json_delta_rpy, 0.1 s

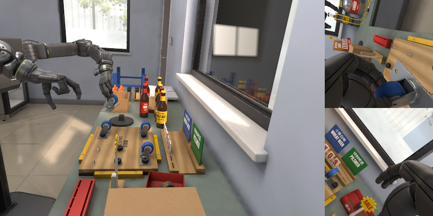R 560 -220 315, 38 9 -92, 79 48 38, 64, tips 12 1 105, 20 78 105, 6 78 105, -8 34 55, -18 33 50. L 549 151 236, 47 0 -88, 0 100 0, 16, tips 13 -24 104, 20 -53 105, 4 -52 105, -9 -36 47, -18 -35 43. Base. Camera 945 -794 519, -14 94 -31, 98 17 6

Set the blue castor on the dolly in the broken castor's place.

{"left": {"grip": 0.01}, "base": {"forward": 3.7, "left": -26.3, "turn_left": 2.1}}
